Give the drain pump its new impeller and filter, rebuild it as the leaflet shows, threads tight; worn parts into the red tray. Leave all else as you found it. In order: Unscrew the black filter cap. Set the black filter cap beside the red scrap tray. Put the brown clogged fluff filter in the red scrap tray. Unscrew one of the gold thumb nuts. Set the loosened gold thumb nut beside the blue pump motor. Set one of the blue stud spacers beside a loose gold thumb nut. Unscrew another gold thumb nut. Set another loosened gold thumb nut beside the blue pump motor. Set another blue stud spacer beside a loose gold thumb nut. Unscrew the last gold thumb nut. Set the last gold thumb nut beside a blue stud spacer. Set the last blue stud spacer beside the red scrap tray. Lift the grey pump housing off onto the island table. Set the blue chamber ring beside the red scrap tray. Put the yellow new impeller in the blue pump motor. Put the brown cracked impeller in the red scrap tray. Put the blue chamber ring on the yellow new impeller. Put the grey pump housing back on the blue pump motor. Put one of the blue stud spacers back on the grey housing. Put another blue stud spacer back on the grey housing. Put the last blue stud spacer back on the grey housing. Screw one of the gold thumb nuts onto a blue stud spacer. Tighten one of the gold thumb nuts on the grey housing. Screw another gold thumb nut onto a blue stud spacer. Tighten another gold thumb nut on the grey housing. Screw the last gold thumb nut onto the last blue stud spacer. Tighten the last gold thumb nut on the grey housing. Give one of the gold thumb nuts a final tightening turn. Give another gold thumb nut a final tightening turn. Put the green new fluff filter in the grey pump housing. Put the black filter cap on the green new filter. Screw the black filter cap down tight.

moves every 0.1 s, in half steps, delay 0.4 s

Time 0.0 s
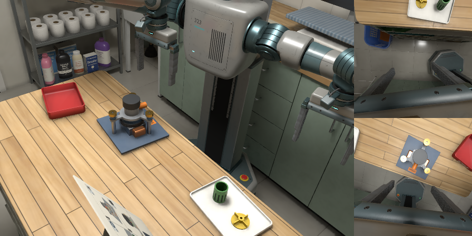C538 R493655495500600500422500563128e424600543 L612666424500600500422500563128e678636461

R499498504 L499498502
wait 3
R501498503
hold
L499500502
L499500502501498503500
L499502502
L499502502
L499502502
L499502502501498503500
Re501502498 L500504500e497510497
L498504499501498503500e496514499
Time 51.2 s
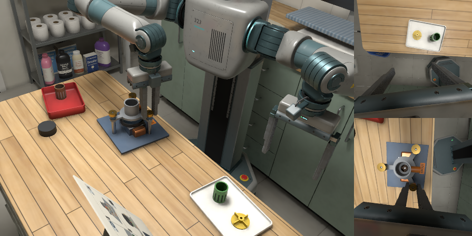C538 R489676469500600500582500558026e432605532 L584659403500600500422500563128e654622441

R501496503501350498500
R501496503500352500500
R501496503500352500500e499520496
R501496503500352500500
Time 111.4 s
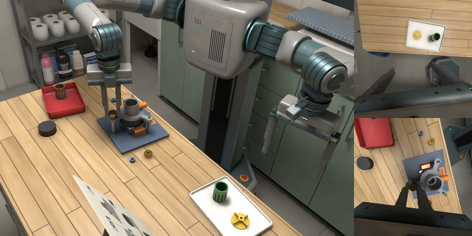C538 R460676468500600500596500527025e422604544 L584659403500600500422500563128e654622441

R501498503500350500500
R501496503500350500500e501520492
R501496503500350500500
R501496503500350500500
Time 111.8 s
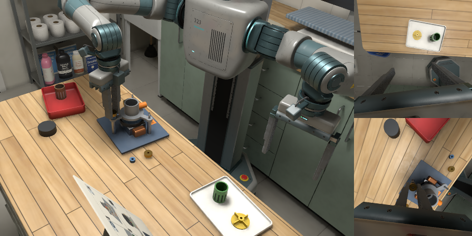C538 R460676467500600500543500590025e420609543 L584659403500600500422500563128e654622441

R501496503500350500500
R501496503500352500500
R501496503500352500500e503514491
R501496503500358500500
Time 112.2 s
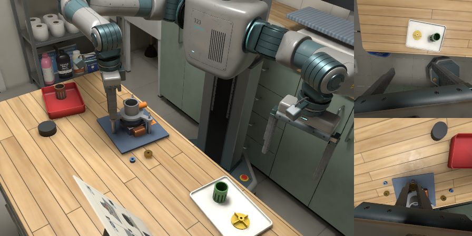C538 R460676467500600500461500592025e420612543 L584660403500600500422500563128e654622441

R501496503500396500500
hold
hold
hold
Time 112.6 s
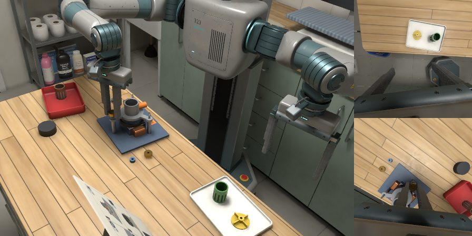C538 R460676467500600500405500533025e419616542 L584659403500600500422500563128e654622441

hold
hold
R501496503500500500510
hold
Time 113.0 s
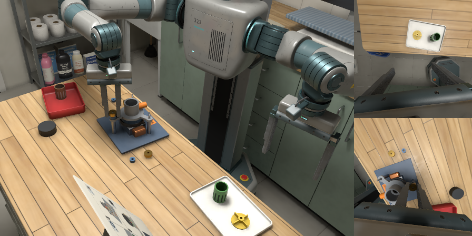C538 R460676467500600500401500488025e419617542 L584659403500600500422500563128e654622441

hold
R499500504
R499500504500524500500
R499500504500570500500
R499498504500612500500
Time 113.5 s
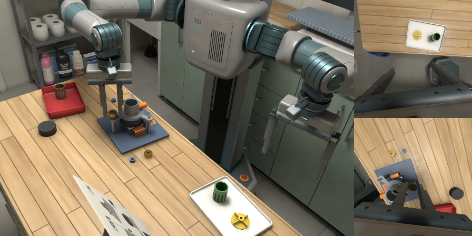C538 R460676467500600500401500488035e419617542 L584659403500600500422500563128e654622441

R499498504500638500500
R499498504500646500500e504480501
R499498502500648500500
R499498502500650500500
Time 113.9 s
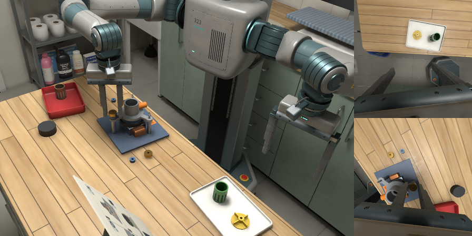C538 R460676467500600500400500500035e419617542 L584660403500600500422500563128e654622441

R499498502500650500500
R499498502500650500500
R501498504500648500500
R501498504500648500500e506476502
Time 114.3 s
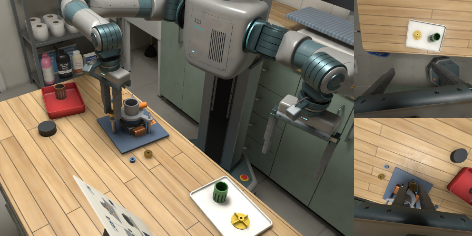C538 R460676467500600500430500571035e420614542 L584659403500600500422500563128e654622441

R501496504498648499500
R499498502497650501500
R501498503500650500500
R499498502500650500500
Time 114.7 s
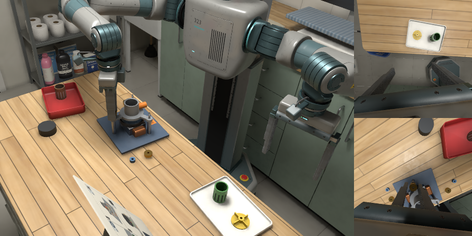C538 R460676467500600501507499600035e420611542 L584660403500600500422500563128e654622441

R499498504500650500500e511472499
R499498504498650499500
R499496504500648500500
R501498503500648500500
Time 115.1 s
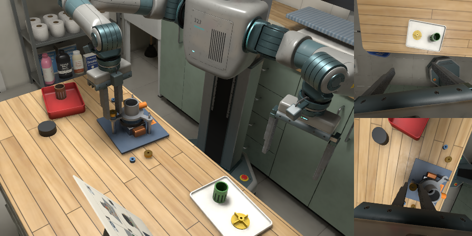C538 R460676467500600500579500562035e421606543 L584659403500600500422500563128e654622441

R499498502500648500500
R499498502499650502500e517466499
R499498504499650502500
R501498504499624502465
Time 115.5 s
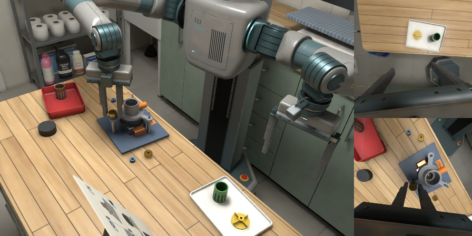C538 R460676467500600500598500482035e422602544 L584660403500600500422500563128e654622441

R501498504500580500500
hold
hold
R501498503500476500500
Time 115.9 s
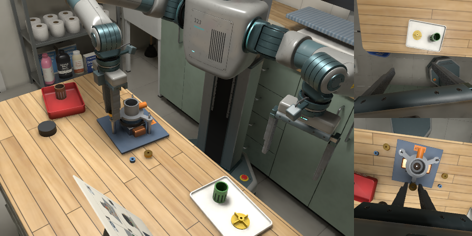C538 R460676467500600500552500414035e425596544 L584660403500600500422500563128e654622441

R501498503500426500500
R501498503500382500500e489530496
R501498503500356500500
R501498503500348500500
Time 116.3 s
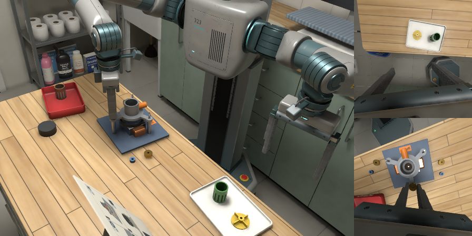C538 R460676467500600500519500402026e426594544 L584659403500600500422500563128e654622441

R501498503500346500500
R499498502501346498500e489536496
R499498502500346500500
R499498502500346500500
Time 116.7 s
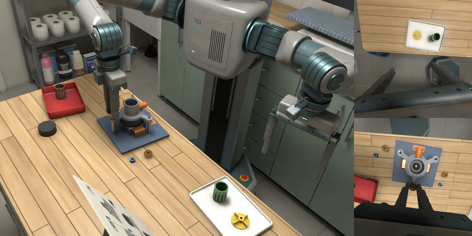C538 R460676467500600500566500424026e424597544 L584659403500600500422500563128e654622441

R499498502500346500500
R499498502500344500500
R499496502500344500500e496526492
R499496502500346500500
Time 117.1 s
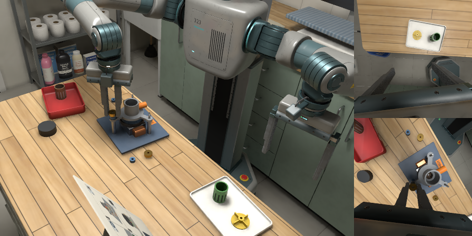C538 R460676467500600500600500501026e422603544 L584659403500600500422500563128e654622441

R499496502500346500500
R499496502500348500500
R499496502502348501500
R499496502502350501500
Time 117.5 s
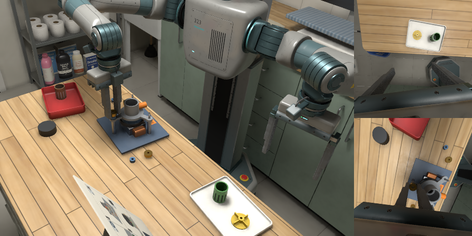C538 R460676467500600500563500578026e421608543 L584659403500600500422500563128e654622441

R499496502500352500500e503516491
R499496502500352500500
R499496502500354500500
R499496502500352500500
